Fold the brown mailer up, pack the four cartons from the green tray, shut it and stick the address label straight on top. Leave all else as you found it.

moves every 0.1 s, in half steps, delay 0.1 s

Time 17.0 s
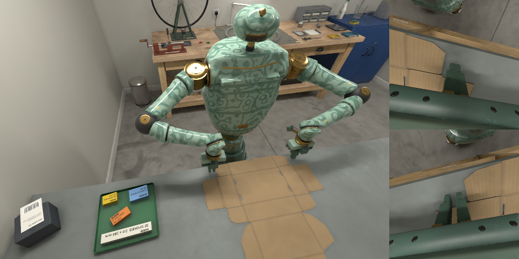C546 R518701373500600501598500518000e448628384 L623702391500600500598500518000e685629424

R500522500 L499518502
R499516502 L500514500
R499510502 L500508500
hold
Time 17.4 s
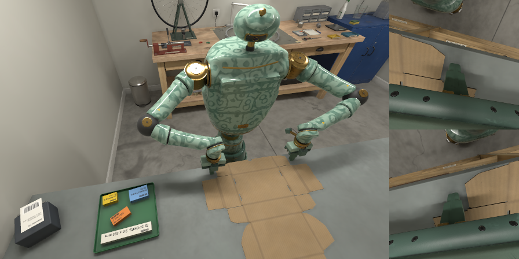C546 R519705372500600500598500518000e449631384 L623706391500600500598500517000e684631424

hold
R509506502 L494504498
R517500504 L485500495
R526500506 L478500495
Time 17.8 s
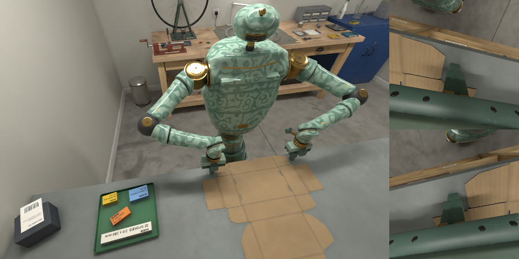C546 R519705373499600500598501518000e449631384 L622706391500600500598500517000e684631424

R521500503 L483500496
R513500503 L488500498
R504498501 L493498499
R506484502 L493484499
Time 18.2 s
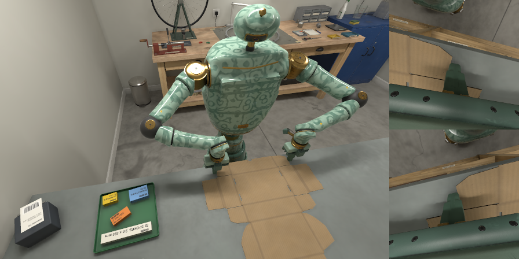C546 R522705373499600500598501518000e453632382 L620706390501600500598499518000e682632421

R509466502 L491466498
R517450504 L483452499
R522448505 L477448499
R509466502501502496500 L490466499
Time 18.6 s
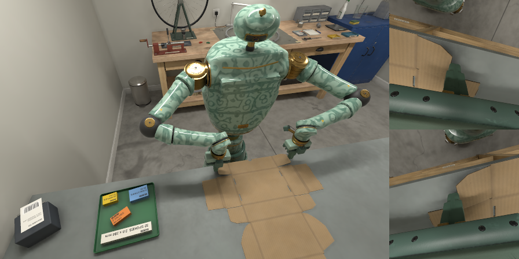C546 R524698374498600500598502518000e453629381 L618699390501600500598499518000e682629420

R488494498 L512494502
R474532496 L525532505
R476558498500498500500 L525558505
R487552500 L510552503
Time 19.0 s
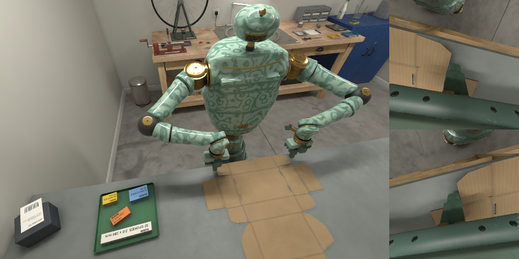C546 R521700373500600500598500517000e451628382 L621700390500600500598500518000e683628421

R504524501 L496524499
R512500502 L488500498
R513488503 L487488500
R513474503 L487474500
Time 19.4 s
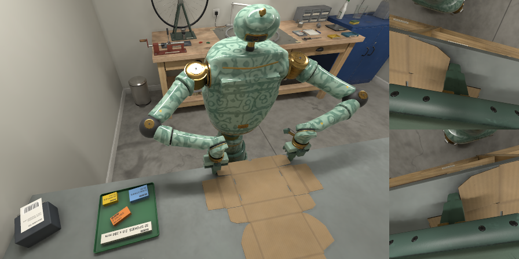C546 R522704373500600500598500518000e452631383 L620705390500600500598500518000e683631422

R514464502 L487464497
R523460504 L478460495
R532464506 L468462494
R546470508 L454470492
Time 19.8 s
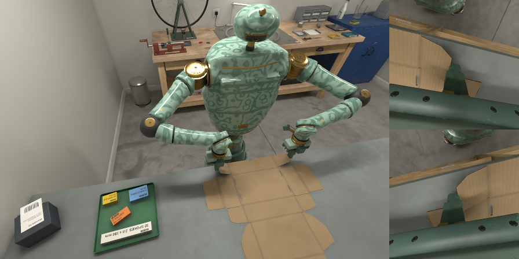C546 R525697374499600500598501518000e453629380 L617698390501600500598499517000e682629419

R560478509 L441478489
R569492511500502497500 L432494487
R569504509 L434504485
R560506509 L441506489
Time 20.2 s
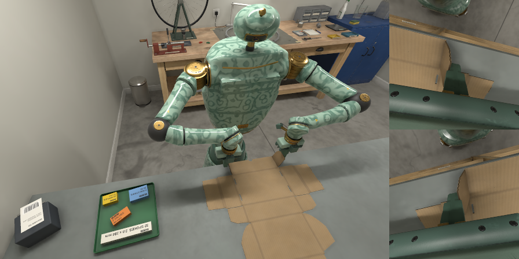C546 R536693376499600500598501518000e463627374 L606694388500600501598499517000e675628410

R553514511 L446514493
R546528510 L453526494
R538536508 L461536493
R525538505 L474538496
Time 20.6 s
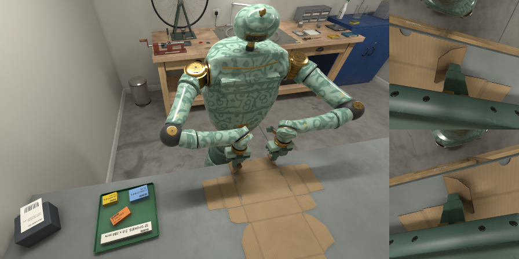C546 R547697378499600500598501518000e475630369 L595698386500600501598499517000e666631402

R515534505 L484534497
R506522502 L493520499
L497508500
hold
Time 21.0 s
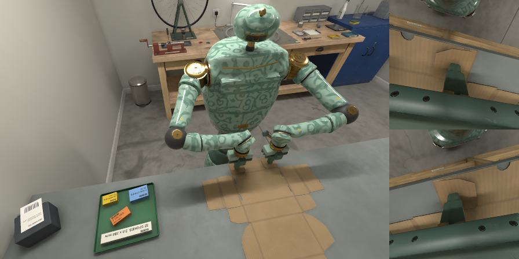C546 R550703378500600500598500517000e479635370 L592704385500600500598500518000e662636401

hold
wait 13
R496460499 L509462502
R490420494 L519422503
R476404485 L534406497
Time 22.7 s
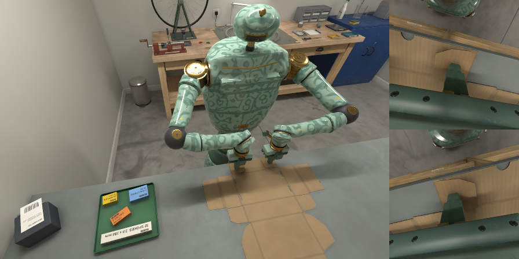C546 R550700378500600500598500518000e478633369 L593701385500600501598500518000e662634400

R461416475 L546418492
R441446458 L568446482e555462537
R426474445 L587472472e560482553
R420490437 L600490469
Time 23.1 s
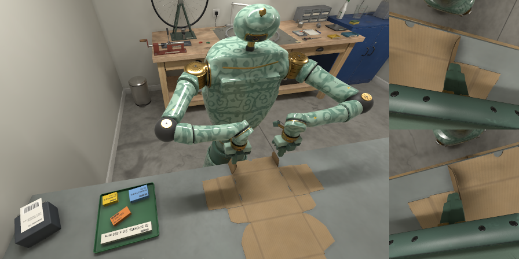C546 R542684373500600500598500518000e469621369 L602685383500600500598500517000e671622404

R418492436 L600492469
R417494437500500500500 L597494470
R418498438 L597496470
R421512441 L593510471
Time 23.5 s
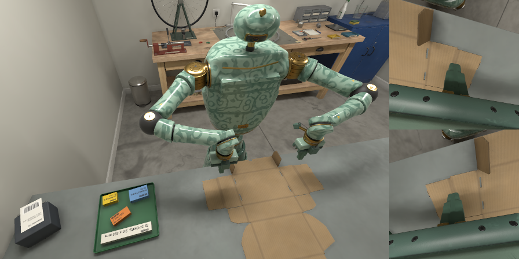C546 R525682359500600500598500518000e455619377 L622683376500600500598500517000e682620416

R426528445 L589530473
R434550451 L579552475
R443566459 L567566480
R457570471 L549568486
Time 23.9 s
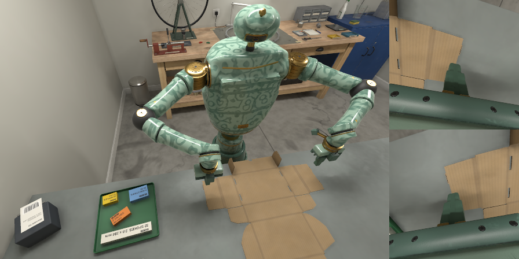C546 R510688347500600501598500518000e447621383 L641689370500600500598500517000e687622425

R474560481 L532560490
R491548492 L514548496
R498538499 L501538498
R502528501 L497528500
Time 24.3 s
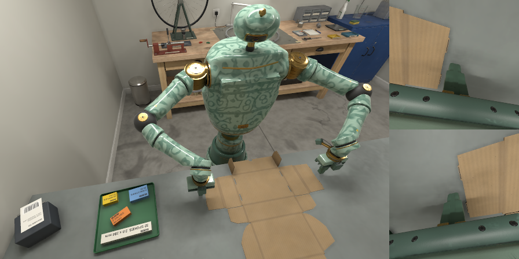C546 R504701343500600501598500518000e447627384 L648702368500600500598500517000e686627426

R502520501 L497520500
hold
hold
hold
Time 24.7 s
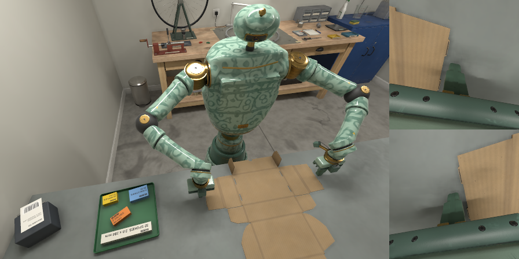C546 R504705343500600500598500518000e448629384 L648706368500600500598500517000e685629426

R507502501 L493502496
R513500500 L487500491
R520500501 L479500490
R520500501 L480500493
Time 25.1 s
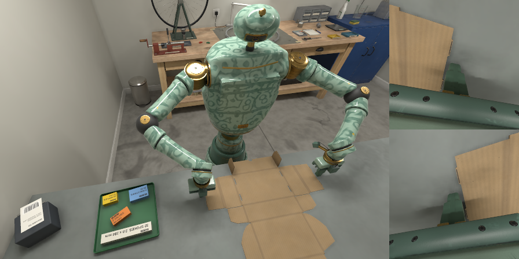C546 R506705343500600500598500518000e449629384 L646706367500600500598500517000e685629425

R514500502 L487500497
R507498501 L494498498500500500500
R507486501 L494486498
R509472502 L491472498
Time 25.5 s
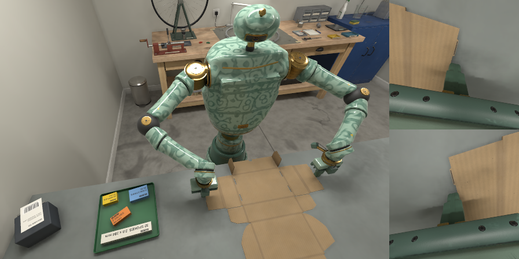C546 R507705343500600500598500517000e450629383 L645706366501600500598499517000e684629423

R515458505 L484458500
R523454507 L477454499
R532452506 L469452497
R540456505 L461456493
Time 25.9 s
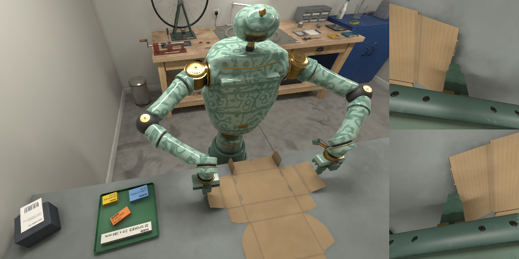C546 R509696343499600500598501518000e450626382 L643697366502600500598498518000e685626422

R546466508 L454466492
R544476506 L457476492
R530490505 L470490495
hold
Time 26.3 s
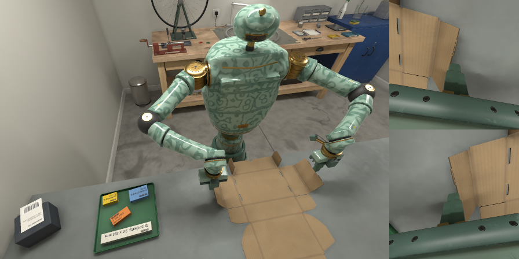C546 R517689344499600500598501518000e453623379 L636690365501600500598499518000e683623418

hold
R504506501 L496506499
hold
hold
